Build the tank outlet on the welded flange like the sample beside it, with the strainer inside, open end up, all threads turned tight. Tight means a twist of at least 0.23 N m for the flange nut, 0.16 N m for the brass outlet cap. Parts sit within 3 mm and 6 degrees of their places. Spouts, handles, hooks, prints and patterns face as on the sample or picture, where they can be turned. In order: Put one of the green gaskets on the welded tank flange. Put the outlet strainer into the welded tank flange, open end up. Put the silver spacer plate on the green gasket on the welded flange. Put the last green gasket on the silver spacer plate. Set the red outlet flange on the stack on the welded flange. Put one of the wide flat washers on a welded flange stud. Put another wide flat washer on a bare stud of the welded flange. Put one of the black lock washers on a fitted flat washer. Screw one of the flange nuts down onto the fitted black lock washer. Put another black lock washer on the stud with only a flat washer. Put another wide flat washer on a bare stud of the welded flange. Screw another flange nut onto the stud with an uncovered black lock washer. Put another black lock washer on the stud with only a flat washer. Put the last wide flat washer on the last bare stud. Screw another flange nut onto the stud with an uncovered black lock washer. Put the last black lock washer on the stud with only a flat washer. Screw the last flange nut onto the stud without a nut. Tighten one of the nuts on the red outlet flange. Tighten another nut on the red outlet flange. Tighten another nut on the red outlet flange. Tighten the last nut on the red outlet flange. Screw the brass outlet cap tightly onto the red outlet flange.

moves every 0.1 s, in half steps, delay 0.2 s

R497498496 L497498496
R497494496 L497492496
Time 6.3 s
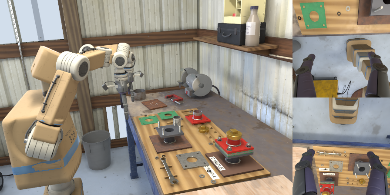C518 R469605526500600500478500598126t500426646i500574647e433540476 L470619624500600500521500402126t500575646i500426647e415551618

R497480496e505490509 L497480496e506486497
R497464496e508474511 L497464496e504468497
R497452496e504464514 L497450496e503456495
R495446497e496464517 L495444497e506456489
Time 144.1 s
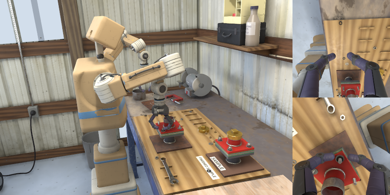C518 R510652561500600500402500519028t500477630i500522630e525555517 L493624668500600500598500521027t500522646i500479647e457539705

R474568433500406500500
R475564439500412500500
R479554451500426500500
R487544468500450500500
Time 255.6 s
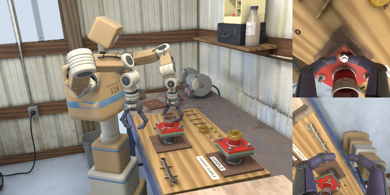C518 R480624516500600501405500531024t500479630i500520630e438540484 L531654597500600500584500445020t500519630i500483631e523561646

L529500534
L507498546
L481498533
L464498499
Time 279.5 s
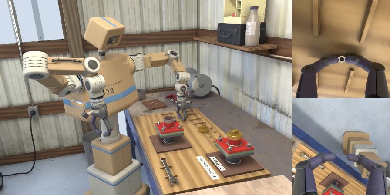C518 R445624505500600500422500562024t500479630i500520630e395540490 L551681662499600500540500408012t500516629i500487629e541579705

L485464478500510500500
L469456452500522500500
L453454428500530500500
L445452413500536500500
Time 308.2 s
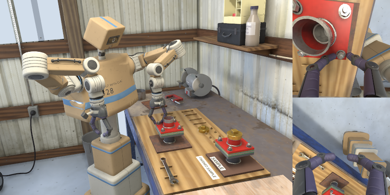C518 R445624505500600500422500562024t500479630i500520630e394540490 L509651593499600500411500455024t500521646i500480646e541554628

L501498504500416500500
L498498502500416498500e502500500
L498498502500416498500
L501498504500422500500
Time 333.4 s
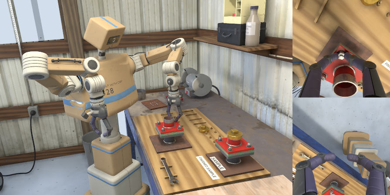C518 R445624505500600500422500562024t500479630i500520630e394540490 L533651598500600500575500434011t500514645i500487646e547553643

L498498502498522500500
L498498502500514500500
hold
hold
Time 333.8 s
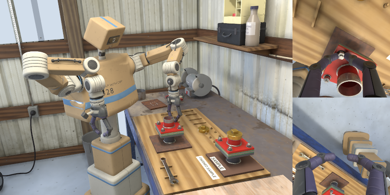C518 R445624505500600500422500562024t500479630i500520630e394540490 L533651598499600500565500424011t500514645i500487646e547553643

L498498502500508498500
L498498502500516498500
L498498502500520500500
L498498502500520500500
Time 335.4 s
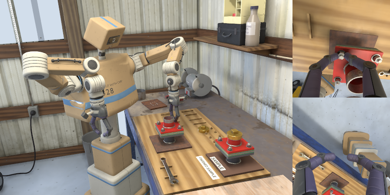C518 R445624505500600500422500562024t500479630i500520630e394540490 L533651598499600500534500406011t500514645i500487646e546551643

L498498502500512498500
L498498502500520498500
L498496502500524500500
L498496502500522500500
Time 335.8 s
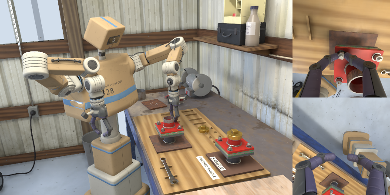C518 R445624505500600500422500562024t500479630i500520630e394540490 L533651598500600500528500404011t500514645i500486646e546551642

L498498502500514500500
hold
hold
Lt500482492i500525488
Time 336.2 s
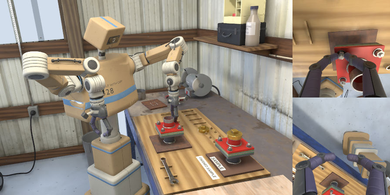C518 R445624505500600500422500562024t500479630i500520630e394540490 L533651598500600500518500402012t500514645i500486646e546551642

Lt500494498i500509497
Lt500501500i500499500
Lt500503500i500497500
Lt500504500i500497500
L498498502500502500500
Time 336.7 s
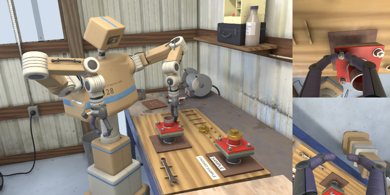C518 R445624505500600500422500562024t500479630i500520630e394540490 L533651598500600500518500402015t500516646i500484646e546551642

hold
Li500498500
Lt500501500i500498500
Li500498500
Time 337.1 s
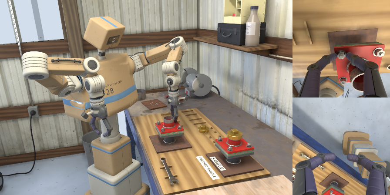C518 R445624505500600500422500562024t500479630i500520630e394540490 L533651598500600500517500401022t500520646i500481646e546551642

L500498502500494500500t500501500
L498498502500462500500i500499500
L498498502500426500500
L499496504500410500500e505506505
L498496502500406500500
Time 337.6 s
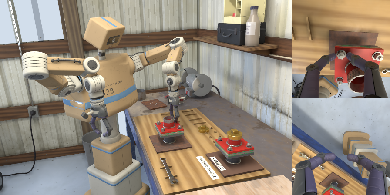C518 R445624505500600500422500562024t500479630i500520630e394540490 L533651598500600500543500410024t500520646i500480647e547552643

L498496502500406500500
L498498502500406500500
L498498502500406498500e504508501
L500498502500414498500
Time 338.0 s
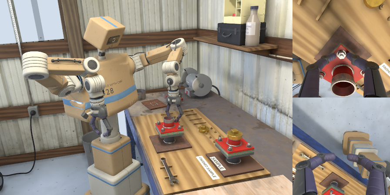C518 R445624505500600500422500562024t500479630i500520630e394540490 L533651598499600500591500458024t500520646i500480647e548554643

L498498502500446500500
L498498502500480500500
hold
hold
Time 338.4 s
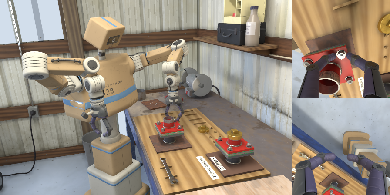C518 R445624505500600500422500562024t500479630i500520630e394540490 L533651598500600500600500499024t500520646i500480647e548555644

Lt500496500i500505500
L499498504500500502500
Lt500496500i500505500
Lt500496500i500505500
Lt500501500i500505500
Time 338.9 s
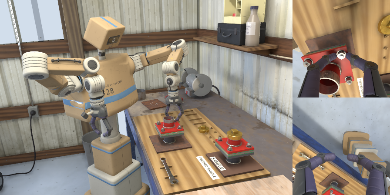C518 R445624505500600500422500562024t500479630i500520630e394540490 L533651599500600500600500499017t500517646i500483647e548555644

Lt500501500i500501500
L498498502500502500500t500491496i500513494
L500498502500510500500t500481492i500525486
L500498502500516500500t500475488i500534480
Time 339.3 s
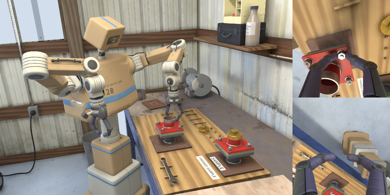C518 R445624505500600500422500562024t500479630i500520630e394540490 L533651599499600500600501498014t500517646i500486647e548555644

L498496502500520498500t500477489
L498496502500522498500
L498496502500522500500
L498496502498522500500
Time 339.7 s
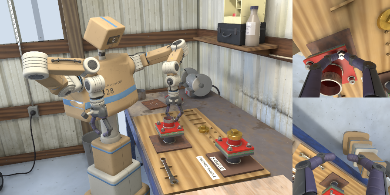C518 R445624505500600500422500562024t500479630i500520630e394540490 L533651599500600500599500485011t500514645i500487646e548555643

L498496502498522500500
L498496502500520500500e495492495
L498496502500512500500
L498496500500506500500
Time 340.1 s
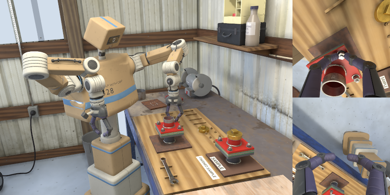C518 R445624505500600500422500562024t500479630i500520630e394540490 L533651599500600500595500470011t500515645i500487646e548554644

hold
hold
Lt500483492i500526487
Lt500494498i500509497
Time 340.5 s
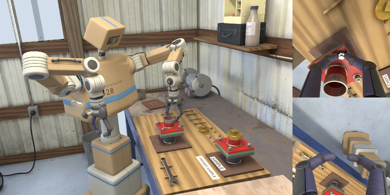C518 R445624505500600500422500562024t500479630i500520630e394540490 L533651599500600500595500468011t500515645i500487646e548554643

Lt500501500i500499500
Lt500503500i500497500
L498498502t500504500i500496500
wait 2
Li500497500
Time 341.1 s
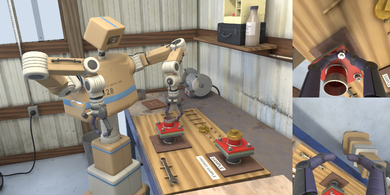C518 R445624505500600500422500562024t500479630i500520630e394540490 L533651598500600500595500468020t500520646i500482646e547554643

L500494502t500501500
L500476500500496500500
L500456498500486500500
L499448494500456500500
L502444488500426500500
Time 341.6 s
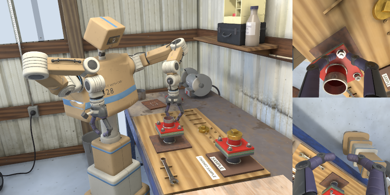C518 R445624505500600500422500562024t500479630i500520630e394540490 L533648598500600500595500470024t500520646i500480647e547551644

L503448481500410500500
L504452475500402500500e487482484
L504466469500400500500e480476473
L505484465500402500500e481486464
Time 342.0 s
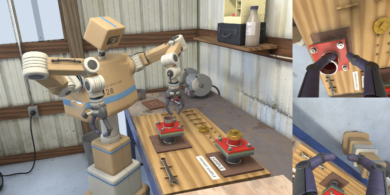C518 R445624505500600500422500562024t500479630i500520630e394540490 L534637595500600500597500524024t500521646i500480647e545547644

L508502460500402500500e490510459
L508516456500402500500e495526454
L509526454500402500500e493530451
L509532454500406500500e484524448
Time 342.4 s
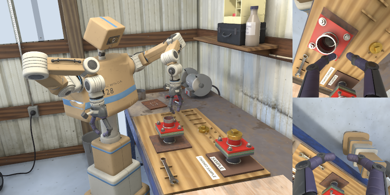C518 R445624505500600500422500562024t500479630i500520630e394540490 L535635586500600500557500582024t500521646i500480647e542547635

L507528463498418498500e488524459
L504522473498432498500e494526471
L502524486498460500500
L501524494498480500500
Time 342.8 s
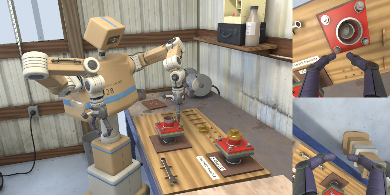C518 R445624505500600500422500562024t500479630i500520630e394540490 L537641577500600501495499600024t500521646i500480647e540552627

L500514498
hold
L499498504
hold
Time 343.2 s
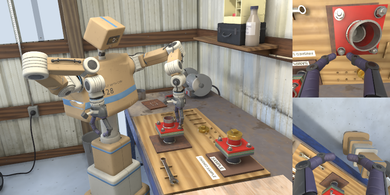C518 R445624505500600500422500562024t500479630i500520630e394540490 L537645575500600500481500598024t500521646i500480647e540555625

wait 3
L501498504
hold
hold
L499498504
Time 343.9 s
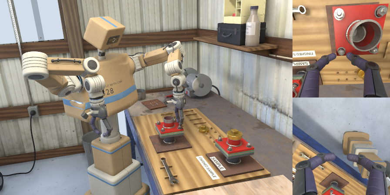C518 R445624505500600500422500562024t500479630i500520630e394540490 L538645575500600500481500598024t500521646i500480647e540555626

hold
L499504504
L499516504500498500500
L499522504
L499522504
L499514504
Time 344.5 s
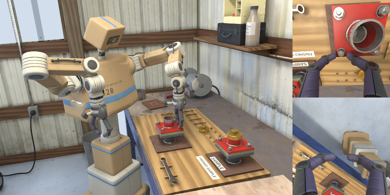C518 R445624505500600500422500562024t500479630i500520630e394540490 L537648575500600500480500598024t500521646i500480647e541557625

hold
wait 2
L500500502t500496500i500505500
L502500500500500498500
Lt500496500
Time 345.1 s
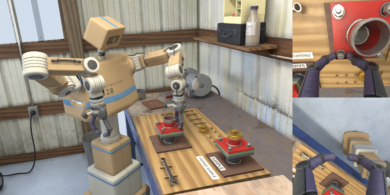C518 R445624505500600500422500562024t500479630i500520630e394540490 L537650575500600500480500598024t500521646i500480647e541559625

Lt500496500i500505500
Lt500501500i500505500
Lt500501500i500505500
Lt500494498i500508497
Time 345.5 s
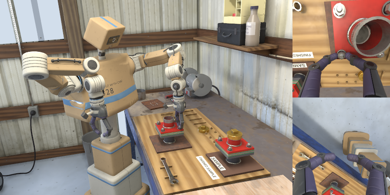C518 R445624505500600500422500562024t500479630i500520630e394540490 L538651575501600500480500598015t500517646i500485647e541559624

L499498504500510500500t500484494i500521490
L499498506500520500500t500476489i500532481
L499498504500524500500t500476488i500533479
L499498504500526500500t500476488i500535479
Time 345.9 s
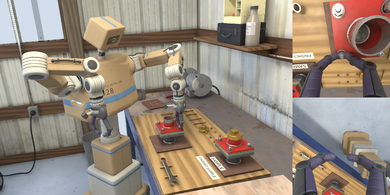C518 R445624505500600500422500562024t500479630i500520630e394540490 L538651575501600500487500599011t500515646i500487647e540559624

L499496504500526500500
L499496504500524500500t500480490i500534479
L499498504500518500500
L499498504500512500500
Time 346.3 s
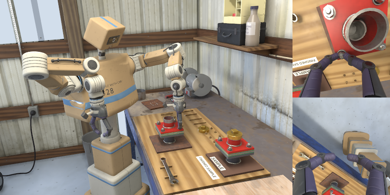C518 R445624505500600500422500562024t500479630i500520630e394540490 L538651575501600500506500600008t500512645i500488646e540558625

L499498504500510500500
L499498504500510502500
L501498504502510502500
L501498504502510500500
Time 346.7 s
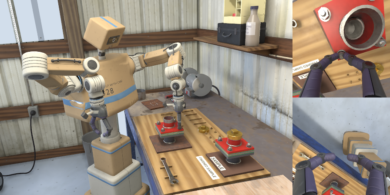C518 R445624505500600500422500562024t500479630i500520630e394540490 L538651575500600499513501599009t500513645i500488646e540558625

L499498504500514500500
L499498504500522500500
L501498504500526500500e493490495
L501498504500526500500
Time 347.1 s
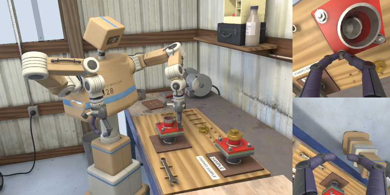C518 R445624505500600500422500562024t500479630i500520630e394540490 L538651575500600500524500597010t500514645i500487646e540557624

L499498504500526500500
L498498502500524500500
L500498502500520500500
L501498504500512500500
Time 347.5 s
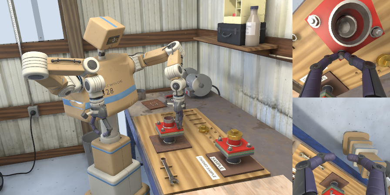C518 R445624505500600500422500562024t500479630i500520630e394540490 L538651575500600500541500591011t500514646i500487646e539555624

L499498504500510500500
L498498502500498500500
hold
Lt500476488i500534479
